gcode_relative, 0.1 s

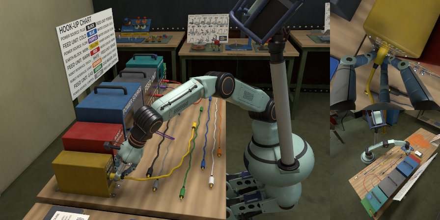R 537 506 75, 48 8 -87, 0 -100 -9, 10, tips 0 -29 145, 2 2 146, -7 1 147. Base. Camera 201 1225 719, 19 -87 -46, -98 -18 -5

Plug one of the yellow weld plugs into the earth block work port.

G91 G1 X0.0 Y0.0 Z0.0 A0.0 B0.0 C0.0 S31.8
